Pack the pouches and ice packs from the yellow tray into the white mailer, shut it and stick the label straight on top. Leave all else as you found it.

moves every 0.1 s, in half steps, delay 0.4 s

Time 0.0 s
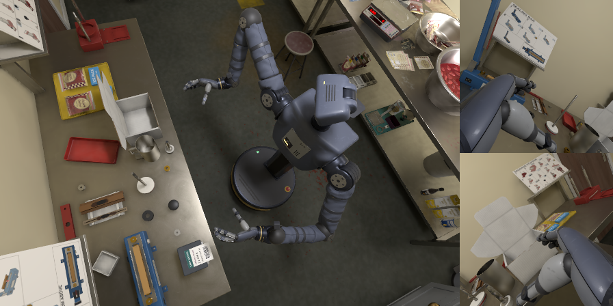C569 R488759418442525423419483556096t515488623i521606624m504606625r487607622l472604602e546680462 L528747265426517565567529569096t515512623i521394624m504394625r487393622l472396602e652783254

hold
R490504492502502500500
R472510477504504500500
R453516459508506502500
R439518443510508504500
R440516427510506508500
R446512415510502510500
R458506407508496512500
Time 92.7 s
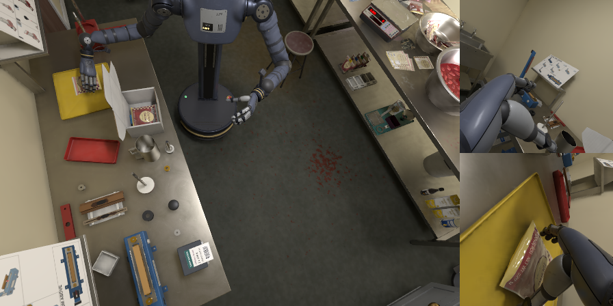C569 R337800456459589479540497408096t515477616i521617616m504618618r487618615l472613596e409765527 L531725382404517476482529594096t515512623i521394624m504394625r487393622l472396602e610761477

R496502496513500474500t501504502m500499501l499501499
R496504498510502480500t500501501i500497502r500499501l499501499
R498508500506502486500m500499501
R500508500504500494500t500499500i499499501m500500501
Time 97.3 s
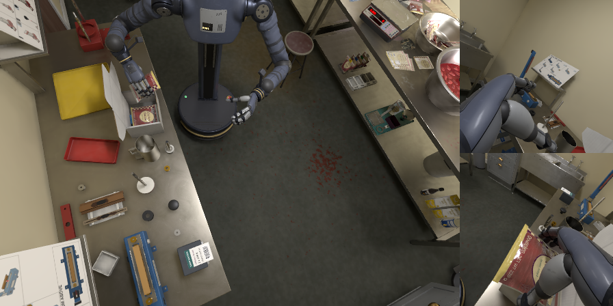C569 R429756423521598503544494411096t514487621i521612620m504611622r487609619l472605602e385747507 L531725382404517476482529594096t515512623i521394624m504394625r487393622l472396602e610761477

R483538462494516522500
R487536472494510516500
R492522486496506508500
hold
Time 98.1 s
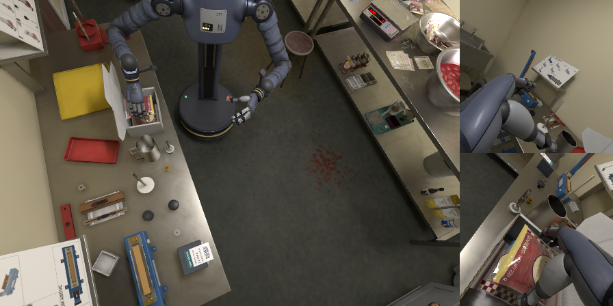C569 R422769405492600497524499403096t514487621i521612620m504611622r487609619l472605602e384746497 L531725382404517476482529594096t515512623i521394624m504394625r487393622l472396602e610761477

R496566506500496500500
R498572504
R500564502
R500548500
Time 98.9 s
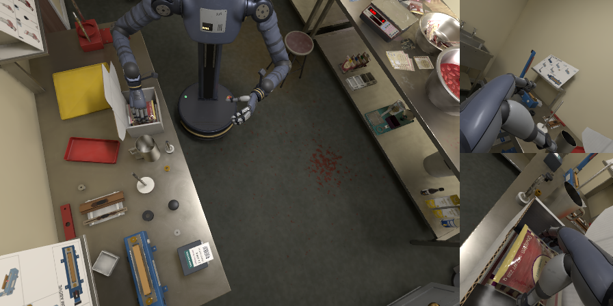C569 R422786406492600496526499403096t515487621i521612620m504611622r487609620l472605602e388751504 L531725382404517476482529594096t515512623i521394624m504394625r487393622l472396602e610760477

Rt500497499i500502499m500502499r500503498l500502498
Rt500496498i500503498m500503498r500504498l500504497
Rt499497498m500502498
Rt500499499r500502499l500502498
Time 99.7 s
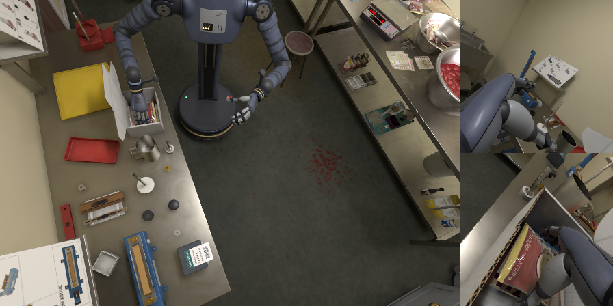C569 R422791406492600496526499403096t514482619i521616617m504615620r487613617l473605601e389752505 L531725382404517476482529594096t515512623i521394624m504394625r487393622l472396602e610761477

R500474500l499505496
R500446500l499503497
R500418498r500501500l499503497
R502406502498498500500t500498500i500501500m500501500l499503497
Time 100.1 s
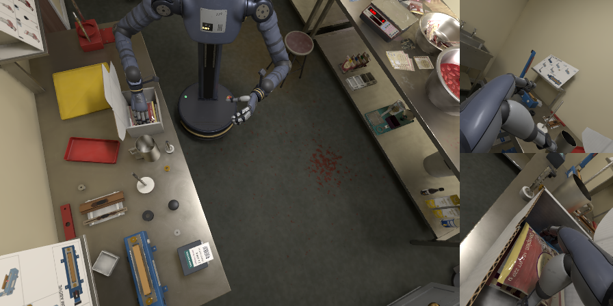C569 R422791406492600496526498403096t513480618i521616618m504616619r487616615l473610598e389752505 L531725382404517476482529594096t515512623i521394624m504394625r487393622l472396602e610761477

R504414510488492500500t501498499r501502500
R508434520478484500500i500501499e493490538
R509456526472480499500t502499499
R509470526470480499500
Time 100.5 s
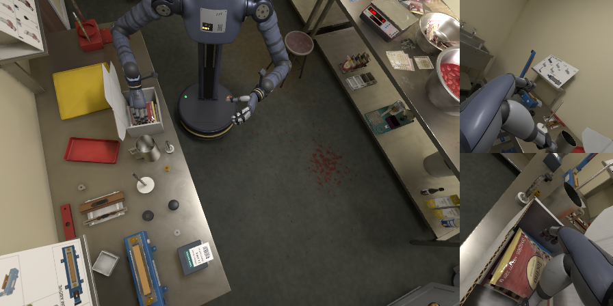C569 R422778406492600496526498404096t513479618i521616618m504616619r487616615l473611597e385747501 L531725382404517476482529594096t515512623i521394624m504394625r487393622l472396602e610761477

R507474526470478499500
R506464524472476497500
R502436518484476492500
R500410512496474488500
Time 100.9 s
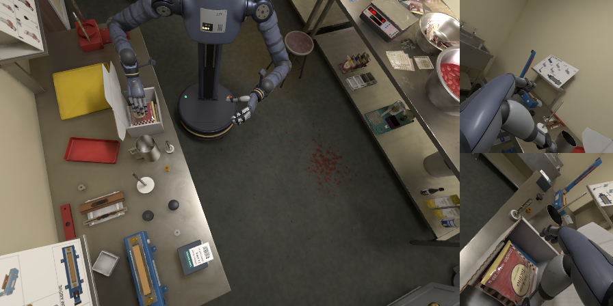C569 R424765409493597479537482409096t515477617i521617617m504617619r488618615l473612597e385747512 L531725382404517476482529594096t515512623i521394624m504394625r487393622l472396602e610760477

R496400504510476484500
R494402496522480480500
R500410494530486481500
R510422498532490481500
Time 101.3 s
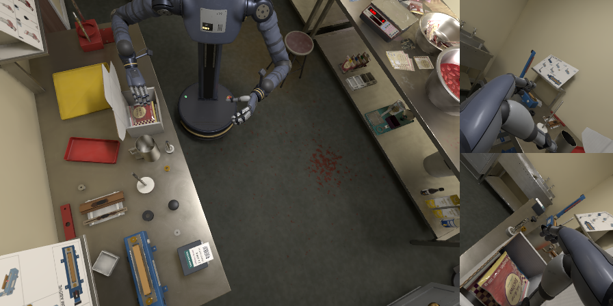C569 R425754413502593463551467421096t515477617i521617617m504617619r488618615l473612597e384742519 L531724382404517476482529594096t515512623i521394624m504394625r487393622l472396602e610760477

R522440504534496485500
R530454507536500489500
R540470509536504491500
R548482511536508493500
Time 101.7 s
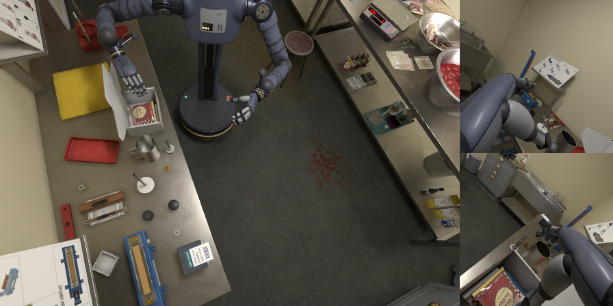C569 R425734414519596479557472423096t515477617i521617617m504617619r488618615l473612597e374727506 L531725382404517476482529594096t515512623i521394624m504394625r487393622l472396602e610760477

R550492513536508497500
R550498513532508501500
R544504513526508503500
R534506511520508500500
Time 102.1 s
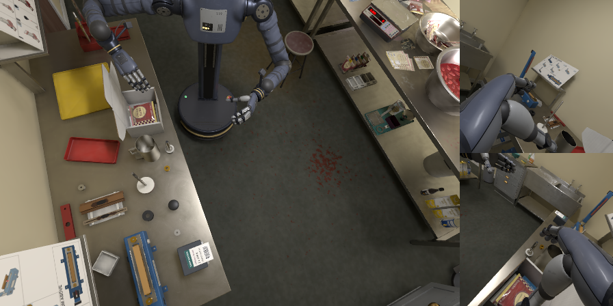C569 R433726416528596504555488417096t515477617i521617617m504617619r488618615l473612597e369708498 L531725382404517476482529594096t515512623i521394624m504394625r487393622l472396602e610761477

R518504506510504500500
hold
R498500500500500500500
hold
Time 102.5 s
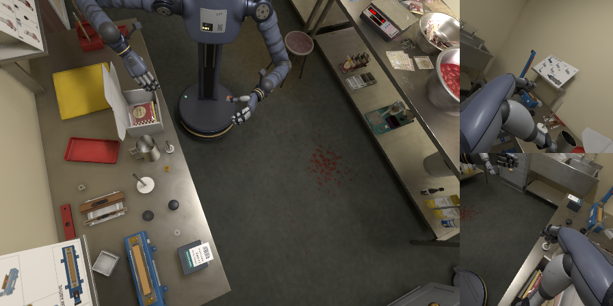C569 R443725419528593524550507414096t515477617i521617617m504617619r488618615l473612597e370691491 L531725382404517476482529594096t515512623i521394624m504394625r487393622l472396602e610761477

R502500500 L502500500
B500500507
B500500520
L502500500 B500500536
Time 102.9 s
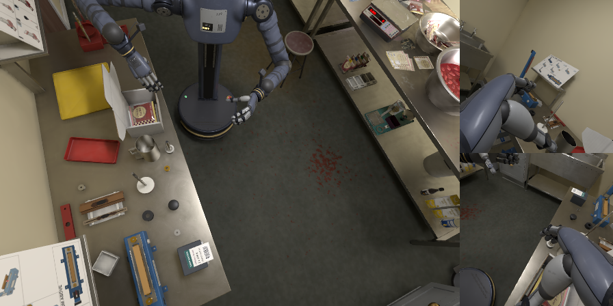C569 R444726420528592526549510413096t515477617i521617617m504617619r488618615l473612596e370690491 L531725382404517476482529594096t515512623i521394624m504394625r487393622l472396602e610760477

R504498498 L504500500 B500500549
L506500500 B500500560
B500500568
R502500500 L502500502 B500500573
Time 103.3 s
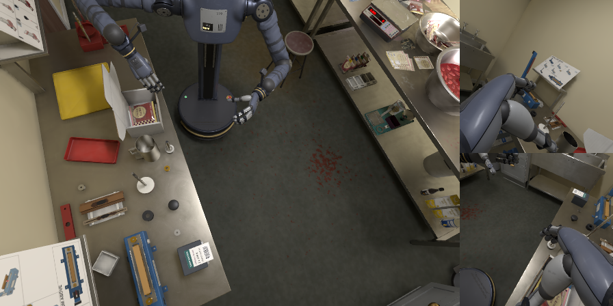C569 R448726418528592527552509415096t515477617i521617617m504617619r488618615l473612596e372690484 L536725383405517473478529593096t515512623i521394624m504394625r487393622l472396602e612760483

B500500575
L500500502 B500500574
B500500569
B500500561
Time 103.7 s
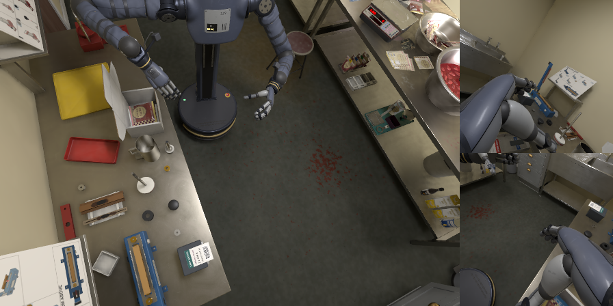C569 R468726408522592532566509426096t515477617i521617617m504617619r488618615l472613596e382689458 L561725390412517456462529588096t515512623i521394624m504394625r487393622l472396602e618760504

B500500551
B500500539
R496500500 B500500525
L496498498 B501500511
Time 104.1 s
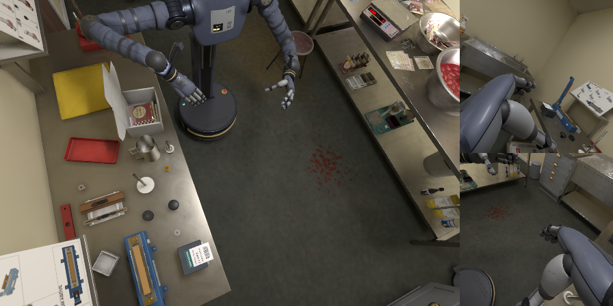C569 R493726403515592536581510442096t515477617i521617617m504617619r488618615l472613596e397689434 L588725405423517438444529578096t515512623i521394624m504394625r487393622l472396602e619760528

R496500500 B505500502
L496500496 B513500499
L500502496 B523500499
B532500500
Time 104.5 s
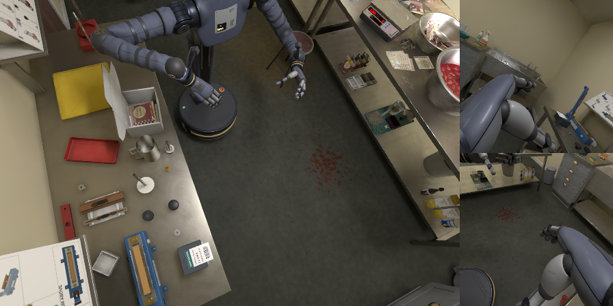C569 R505726402511592537586510450096t515477617i521617617m504617619r488618615l472613596e405689425 L599725414430517431436529571096t515512623i521394624m504394625r487393622l472396602e618760537

B540500501
B548500501
B555500501
B560500500
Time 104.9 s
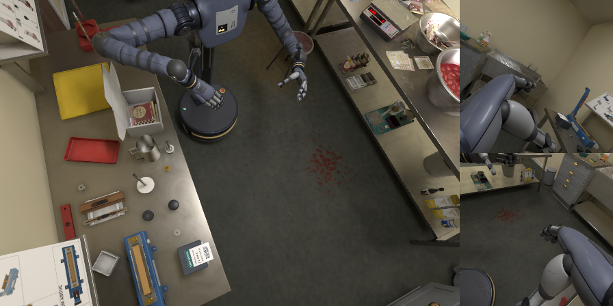C569 R508725397511592537586509450096t515477617i521617617m504617619r488618615l472613596e409690418 L602724408430517431437530571096t515512623i521394624m504394625r487393622l472396602e623760528

B564500500
B568500500
B570500501
B571500501
